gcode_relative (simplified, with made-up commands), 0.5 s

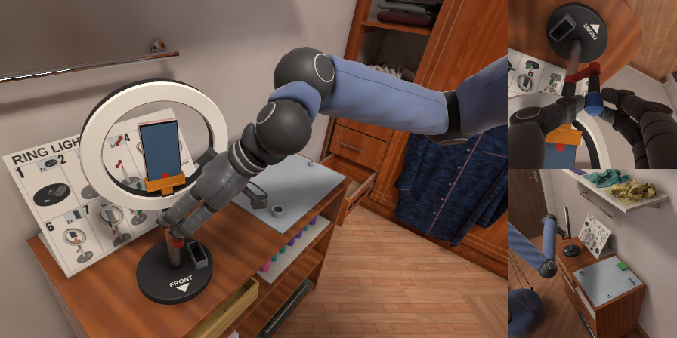R 625 -109 242, 59 26 -77, -38 93 2, 18, tips 0 -20 175, 15 21 177, -15 20 177. Base. Camera 305 154 617, 44 -70 -56, -82 -57 7

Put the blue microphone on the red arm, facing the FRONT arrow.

G91 G1 X0.4 Y0.0 Z-8.4 A0.0 B0.0 C0.0 S3.5
